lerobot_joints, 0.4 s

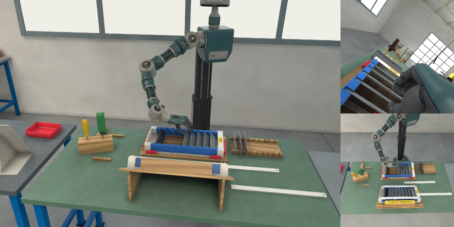R joints 25 64 -52 69 -29 61 68, 466 -304 98, 16 45 -88, 30 82 48, 22, tips 13 23 125, 21 59 126, 4 60 126, -13 68 122, -28 70 109. Torso joints 881. Base. Camera 1876 -787 926, -87 23 -43, 26 97 0
{"j1.pos": 25.0, "j2.pos": 63.5, "j3.pos": -52.3, "j4.pos": 69.2, "j5.pos": -29.4, "j6.pos": 60.8, "j7.pos": 68.1, "grip.pos": 23, "thumb_x.pos": 13.1, "thumb_y.pos": 22.8, "thumb_z.pos": 124.6, "index_x.pos": 21.2, "index_y.pos": 59.5, "index_z.pos": 125.6, "middle_x.pos": 3.9, "middle_y.pos": 59.8, "middle_z.pos": 125.5, "ring_x.pos": -12.6, "ring_y.pos": 67.9, "ring_z.pos": 121.5, "little_x.pos": -27.8, "little_y.pos": 69.8, "little_z.pos": 109.1, "t1.pos": 881.1, "forward.pos": 0.0, "left.pos": 0.0, "turn_left.pos": 0.0}

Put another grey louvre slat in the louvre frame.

{"j1.pos": 40.2, "j2.pos": 60.9, "j3.pos": -67.1, "j4.pos": 86.0, "j5.pos": -55.2, "j6.pos": 40.9, "j7.pos": 99.6, "grip.pos": 23, "thumb_x.pos": 12.9, "thumb_y.pos": 22.9, "thumb_z.pos": 124.6, "index_x.pos": 22.0, "index_y.pos": 59.2, "index_z.pos": 125.6, "middle_x.pos": 4.3, "middle_y.pos": 59.8, "middle_z.pos": 125.7, "ring_x.pos": -12.6, "ring_y.pos": 67.9, "ring_z.pos": 121.5, "little_x.pos": -27.7, "little_y.pos": 69.7, "little_z.pos": 109.0, "t1.pos": 881.1, "forward.pos": 0.0, "left.pos": 0.0, "turn_left.pos": 0.0}
